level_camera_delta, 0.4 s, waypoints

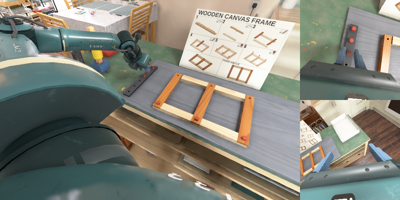R 487 49 -128, 57 65 51, 63 6 -78, 110. L -29 406 610, 28 84 46, 86 -1 -51, 26. Base. Head 51 46. Camera 1336, 0 72 70, 100 0 0

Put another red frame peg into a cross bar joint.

R500500500 L501523499501500500500 B500500500
